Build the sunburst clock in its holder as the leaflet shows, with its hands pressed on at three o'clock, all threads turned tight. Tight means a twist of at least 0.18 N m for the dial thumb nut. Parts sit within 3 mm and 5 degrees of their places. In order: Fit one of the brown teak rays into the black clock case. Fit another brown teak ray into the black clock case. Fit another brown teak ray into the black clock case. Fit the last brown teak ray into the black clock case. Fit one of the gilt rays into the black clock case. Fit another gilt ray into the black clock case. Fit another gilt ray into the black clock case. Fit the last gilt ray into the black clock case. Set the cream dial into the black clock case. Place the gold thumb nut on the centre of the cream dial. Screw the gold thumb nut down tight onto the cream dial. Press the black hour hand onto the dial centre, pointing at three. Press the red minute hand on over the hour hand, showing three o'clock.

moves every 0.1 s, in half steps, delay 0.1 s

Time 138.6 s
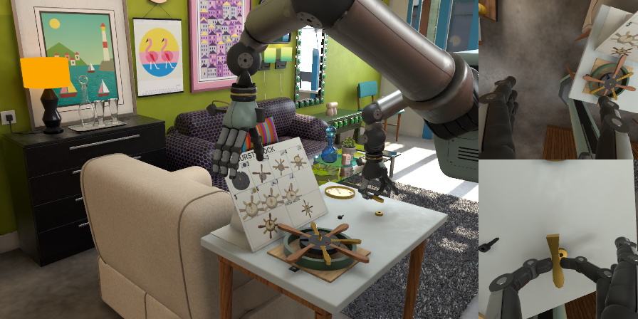C517 R624644611509599503590490543009t500483629i523591638m500510631r477591638e678534622 L502570486500600500557500582126t500576645i523426647m500426647r477426647e531484419

R413482419500562498500
R411482419500560498500e394494481
R409482421498560500500e394484475
R407480421498560500500e400488469
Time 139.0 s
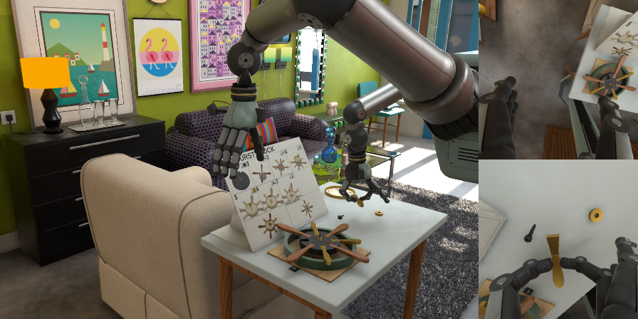C517 R602640591511599497599489493009t500483629i523591638m500510631r477591638e657535619 L503571486500600500557500582126t500576645i523426647m500426647r477426647e531485418

R411484423498558500500e404490465
R411486421498558500500e407498459
R411486421498556500500e421514457
R413490421498556500500e421506451
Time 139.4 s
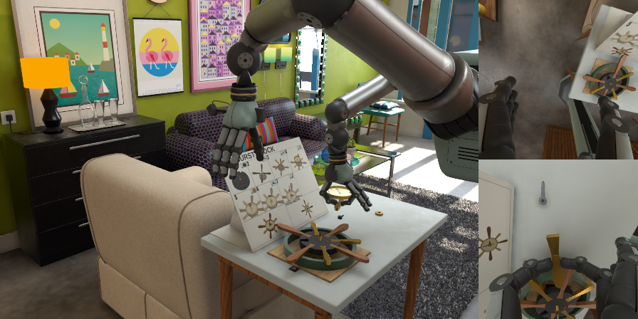C517 R582636574509599491587488451009t500483629i523591638m500510631r477591638e636533612 L502570486500600500557500582126t500576645i523426647m500426647r477426647e531484418

R413494419498560500500e425506447
R413496419498562502500e433516447
R419504421498562500500e443528445
R421506421498562502500
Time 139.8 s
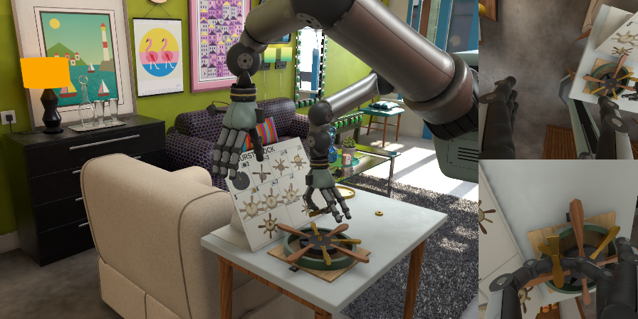C517 R564636559505599487561486422009t500483629i523591638m500510631r477591638e620535601 L502571486500600500557500582126t500576645i523426647m500426647r477426647e531485418

R423512417496564502500
R429516423498562502500
R439520433498556502500
R459522455498538502500
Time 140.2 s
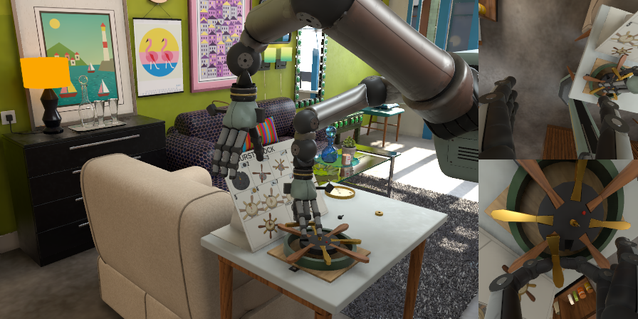C517 R546638541498599484518485403009t500483629i523591638m500510631r477591638e608543587 L502570486500600500557500582126t500576645i523426647m500426647r477426647e531484418

R480524474500522502500
R494516490500510502500
R500510496
R502504502500500502500
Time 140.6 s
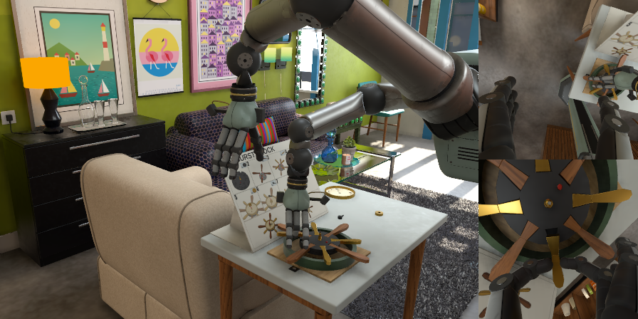C517 R540644534494599484498484401009t500483629i523591638m500510631r477591638e604548580 L502570486500600500557500582126t500576645i523426647m500426647r477426647e531484418

R504502502
R504502500
hold
hold
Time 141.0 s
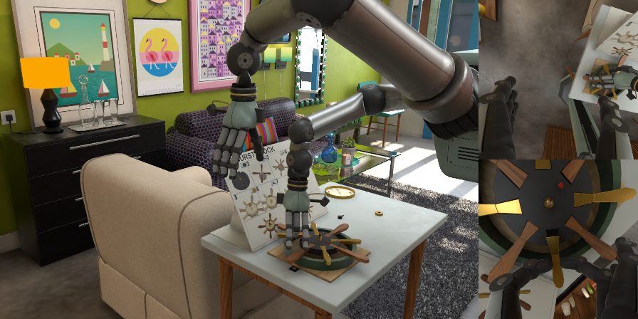C517 R540645534494599484498484401009t500483629i523591638m500510631r477591638e605549580 L502570486500600500557500582126t500576645i523426647m500426647r477426647e531484418

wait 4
R504498502
hold
hold
R504498500
hold
hold
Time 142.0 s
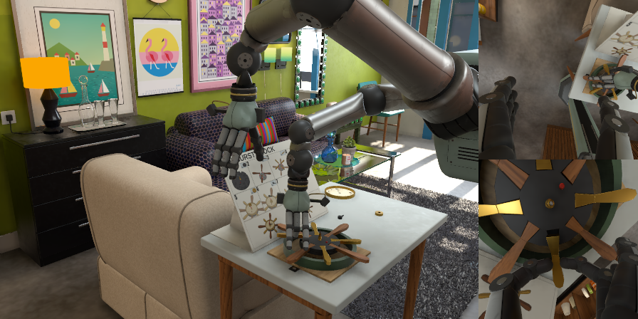C517 R540645535494599484498484401009t500483629i523591638m500510631r477591638e605549580 L502570486500600500557500582126t500576645i523426647m500426647r477426647e531484418

R506502498500498502500
R506504496
R506506496
R504506498498500502500
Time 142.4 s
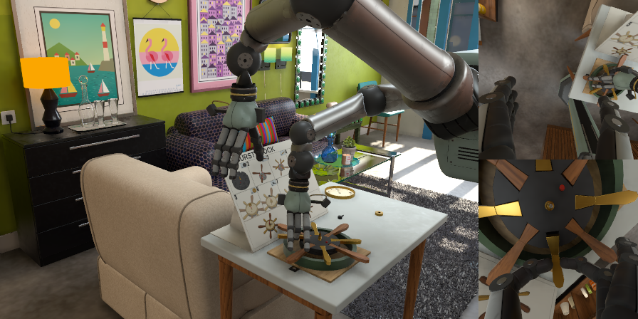C517 R540645534493599484499484401009t500483629i523591638m500510631r477591638e605549581 L502570486500600500557500582126t500576645i523426647m500426647r477426647e531484418

R502504500
R502502502
R504502502
R504502502
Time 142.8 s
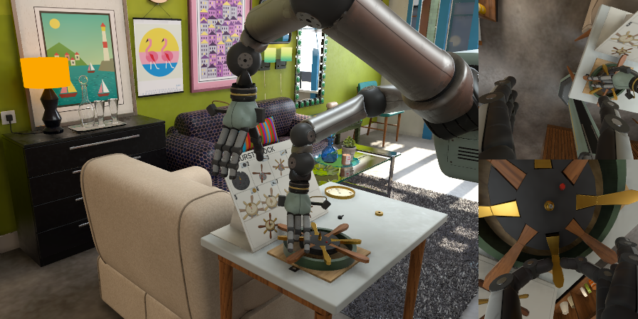C517 R540647534492598483500483401009t500483629i523591638m500510631r477591638e606550581 L502570486500600500557500582126t500576645i523426647m500426647r477426647e531484418

R504502500500500502500
R504504500500500504500
R504506500500500506500
R504506500500500506500
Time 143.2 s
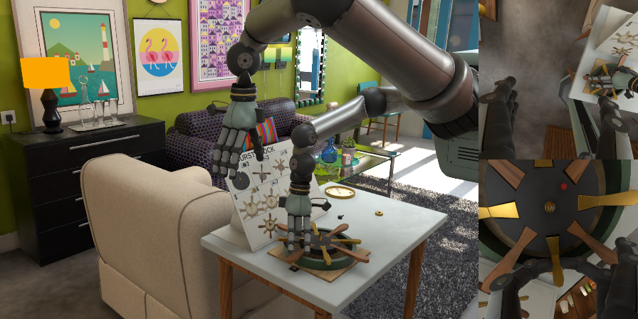C517 R541648534491598484500483401009t500483629i523591638m500510631r477591638e606551582 L502570486500600500557500582126t500576645i523426647m500426647r477426647e531484418

R504504500500500504500
hold
hold
R504498500
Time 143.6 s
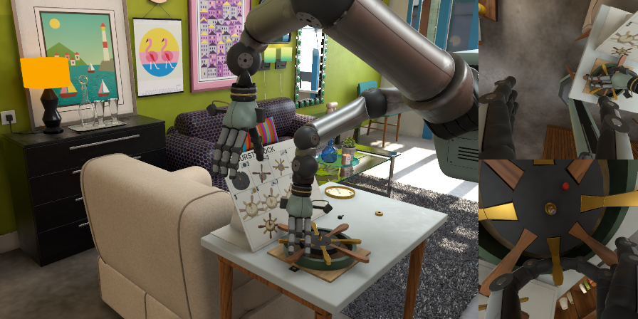C517 R541649534488598484500484401009t500483629i523591638m500510631r477591638e607552583 L502570486500600500557500582126t500576645i523426647m500426647r477426647e531484418

hold
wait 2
R504498500t500501499m500499500
Rt500499500m500499500
R504496500m500501500
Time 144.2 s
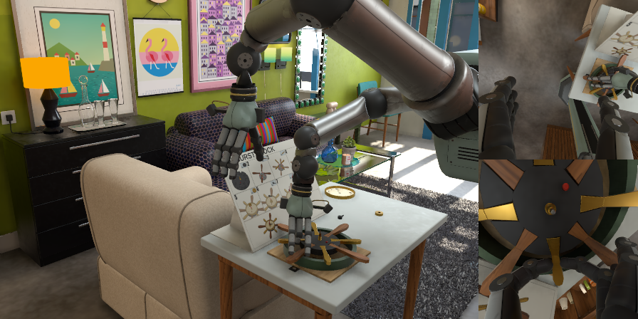C517 R541649534488598484500483401009t500483629i523591638m500510631r477591638e608552583 L502570486500600500557500582126t500576645i523426647m500426647r477426647e531484418

Rt500499500
Rt500499500m500502500
Rt500498500
Rt500495500i500501500m500505500r500501499
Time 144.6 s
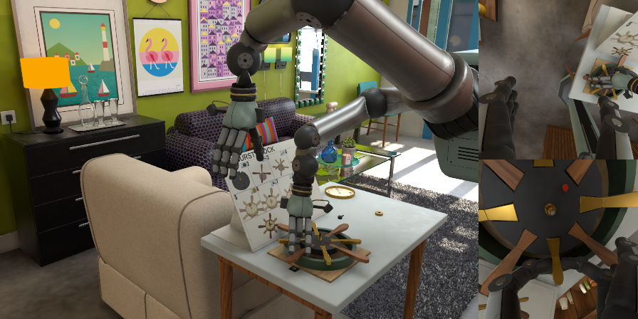C517 R541649534488598484500483401012t500482629i523591638m500511631r477591638e608552583 L502570486500600500557500582126t500576645i523426647m500426647r477426647e531484418

Rt500492500i500506496m500510499r500506496
Rt500495500i500508494r500509493
Rt500498500i500508493r500509493
Ri500507495r500505495
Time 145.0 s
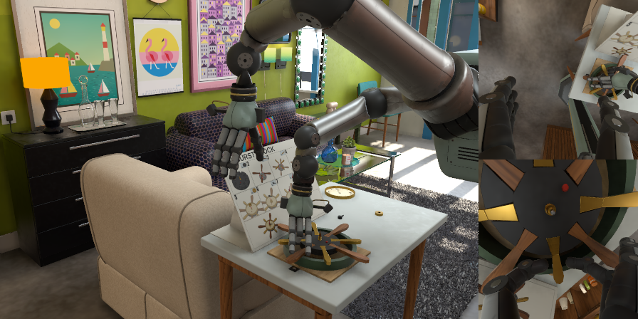C517 R541649534488598484500483401026t500476629i523596634m500520631r477598634e608552583 L502570486500600500557500582126t500576645i523426647m500426647r477426647e531484418

Rt500502500m500499500
R502488500t500499500i500503498m500502500
R504472502t500495500m500506500r500502498
R514450516502496500500t500491500m500510500r500505495
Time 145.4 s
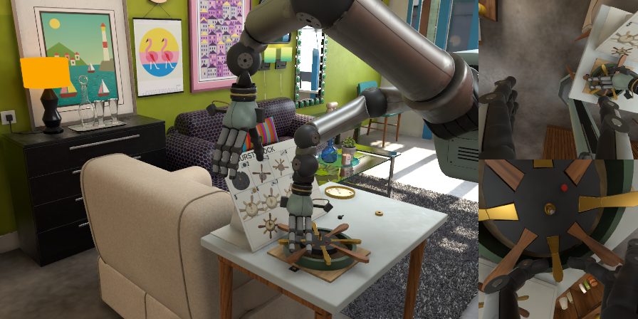C517 R541647534488598484500483401027t500477629i523602629m500521631r477597634e608552583 L502571486500600500557500582126t500576645i523426647m500426647r477426647e531484418

R527430538502492500500t500488503m500512503
R545430563502486498500t500487508m500512508e535446558
R561446585504480496500t500487512m500512512
R571460597506478496500t500488514m500508512
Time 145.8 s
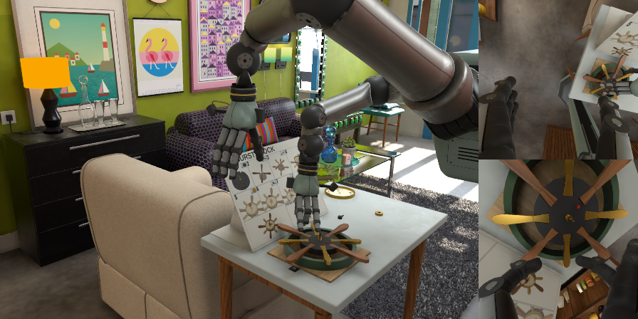C517 R548634544490598485508485401053t500465633i523603629m500535636r477598633e612543592 L502571486500600500557500582126t500576645i523426647m500426647r477426647e531484418

R575470601504476498500t500488510m500511509
R575478601504476498500t500488506m500511505
R575484599506478496500t500488502m500512502
R577490601506478496500t500488500m500512500e571474545
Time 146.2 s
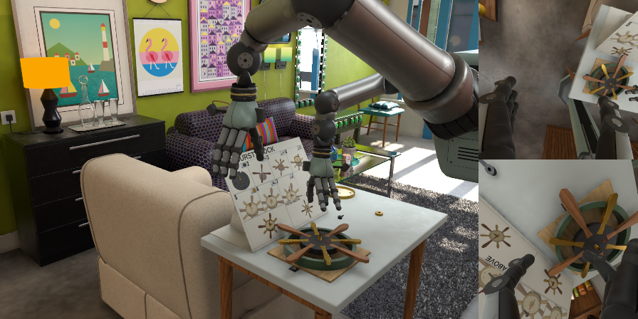C517 R564628566494599487525489404081t500450645i523602629m500549647r477598633e628536607 L502570486500600500557500582126t500576645i523426647m500426647r477426647e531484418

R575494601504476498500t500488499m500512500e575474541
R575498603504474498500t500489499m500512500
R573502605506474498500t500491500m500512500
R567508607506472498500t500488500m500512500
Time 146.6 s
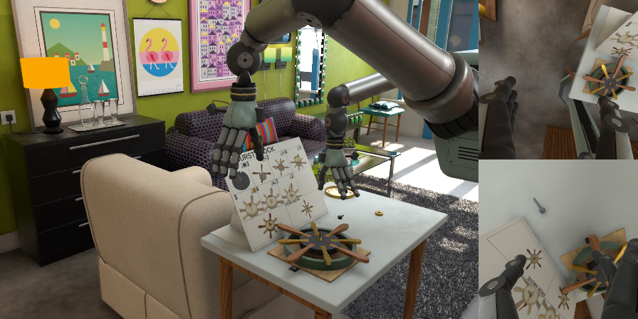C517 R581627589498599490543492410109t500437645i523602629m500563647r477598633e646530616 L502570486500600500557500582126t500576645i523426647m500426647r477426647e531484418

R561510609504470500500t500492501m500509500
R555516611504468500500
R549520611506466500500t500496500e534492508
R542522615506462500500t500497499
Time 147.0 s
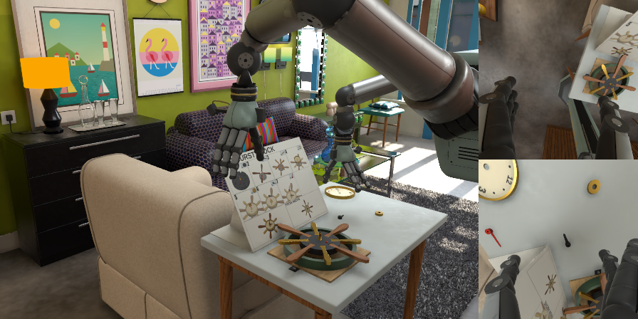C517 R592630610500600492560494420126t500428646i523602629m500574647r477598633e660529620 L503570486500600500557500582126t500576645i523426647m500426647r477426647e531484418

R534524616506462502500
R532530618504460502500
R530532614504458502500
R523532608506460502500
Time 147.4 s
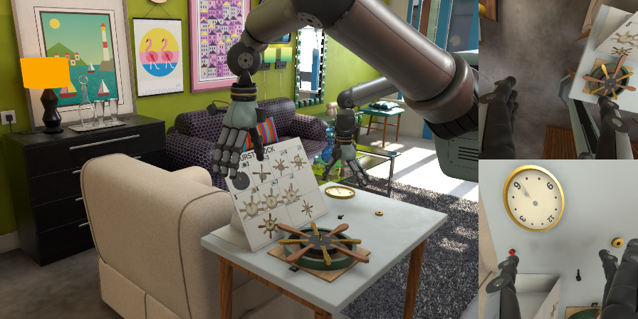C517 R601636639501600496583497444126t500425645i523602629m500574647r477598633e663529621 L503570486500600500557500582126t500576645i523426647m500426647r477426647e531484418

R519532600506464502500
R511528574504472502500
R507524546504482502500
R502516520502490502500
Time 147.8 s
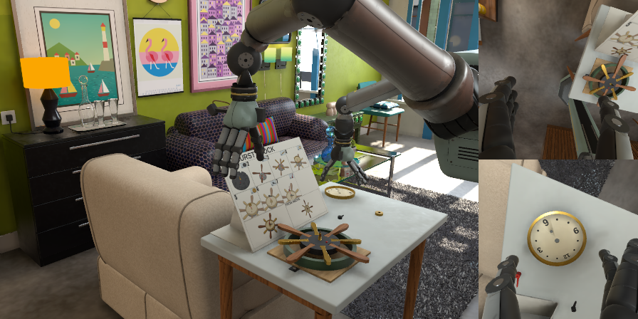C517 R605643657500600499593499464126t500425645i523602629m500574647r477598633e658534620 L503570486500600500557500582126t500576645i523426647m500426647r477426647e531484418

R502510504
hold
hold
hold
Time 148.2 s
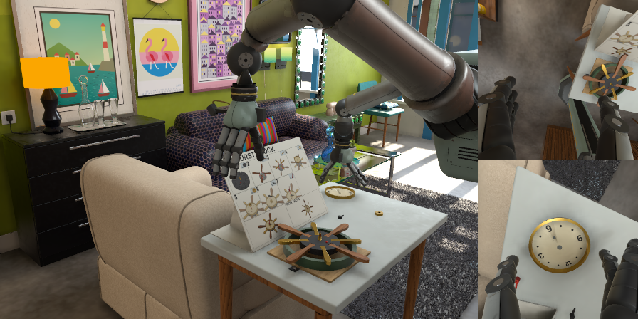C517 R605645660500600499595500468126t500425645i523602629m500574647r477598633e656536619 L503570486500600500557500582126t500576645i523426647m500426647r477426647e531484418

hold
hold
R502498496
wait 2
R500498498
Ri500498502r500503498
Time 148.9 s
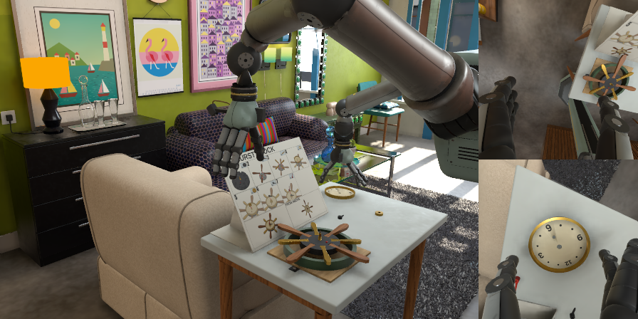C517 R605645660500600500595500468126t500425645i523602629m500574647r477598633e656535619 L503570486500600500557500582126t500576645i523426647m500426647r477426647e531484418

Ri500490507r500497502
Ri500481513r500486509
Ri500475515r500478513
Ri500480511r500480511
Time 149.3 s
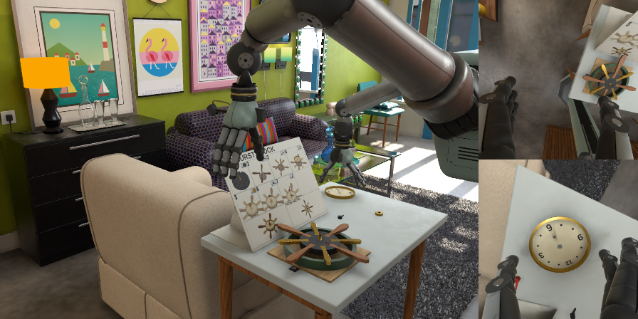C517 R605645660500600500595500468126t500425645i523594636m500574647r477595636e656535619 L503570486500600500557500582126t500576645i523426647m500426647r477426647e531484418

Rr500487506
hold
hold
R504510496i500499500
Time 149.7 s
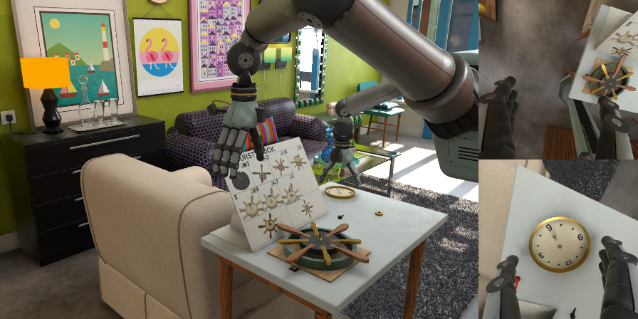C517 R605645660500600500595500468126t500425645i523575647m500574647r477575646e656535619 L503570486500600500557500582126t500576645i523426647m500426647r477426647e531484418

R506524494
R506528496
R504526498
R502520498502500500500
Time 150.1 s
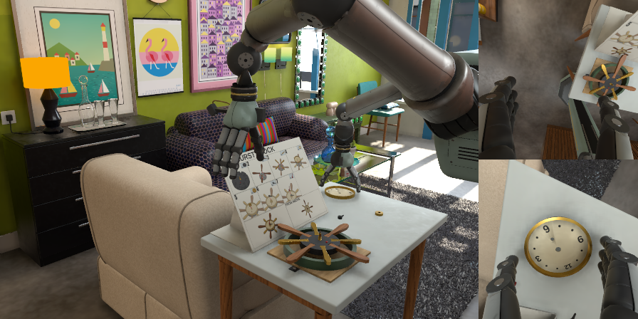C517 R605650659500600499595500468126t500425645i523573647m500574647r477574646e655538619 L503570486500600500557500582126t500576645i523426647m500426647r477426647e531484418

R502514496
R500506498
R500502498
hold
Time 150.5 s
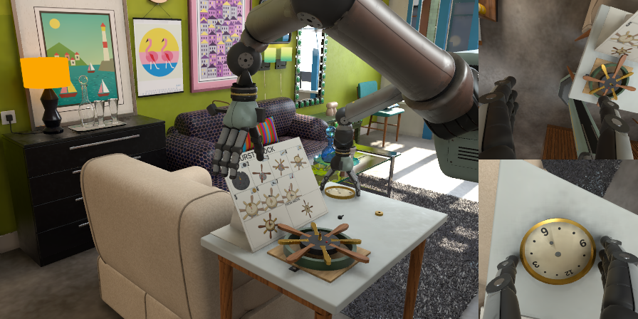C517 R605653659500600500595500468126t500425645i523574647m500574647r477574646e654540618 L503570486500600500557500582126t500576645i523426647m500426647r477426647e531484418

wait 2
Rt500504500i500497500m500497500r500496500
Rt500505500i500495500m500495500r500494500
Rt500505500
Rt500504500i500496500m500496500r500495500
Rt500504500i500496500m500496500r500495500
Rt500499500i500496500m500501500r500495500
Ri500496500r500495500
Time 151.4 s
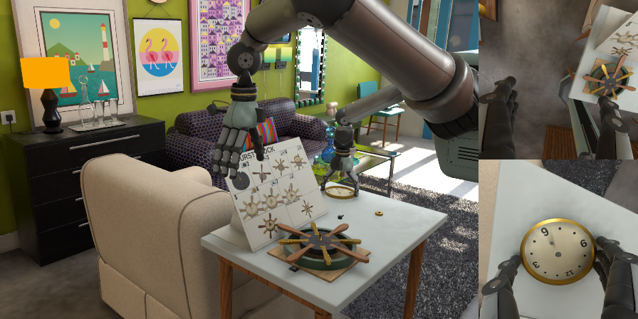C517 R605654659500600500595500468120t500431645i523566647m500568647r477565647e654541618 L503570486500600500557500582126t500576645i523426647m500426647r477426647e531484418

Ri500496499r500501500
Ri500496500r500501500
Rt500502501i500501500r500499500
Rt500507502i500500501m500498501r500496501
Rt500510503i500498501m500496501r500494501
Rt500511502i500495501m500495501r500494501
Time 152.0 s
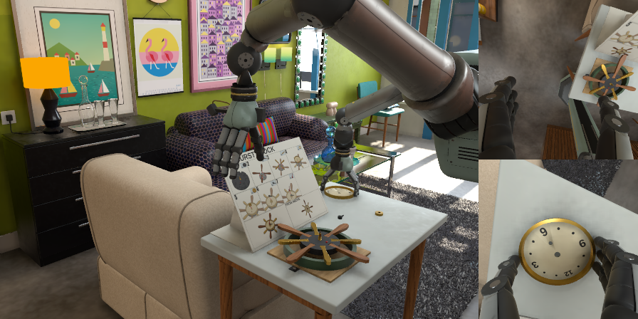C517 R605654659500600500595500468124t500428645i523564647m500570647r477564647e654540618 L503570486500600500557500582126t500576645i523426647m500426647r477426647e531484418

hold
Ri500494501r500493501
Rt500509502
hold
Ri500495501
hold
R502492498
R502482498
R500466492500504500500
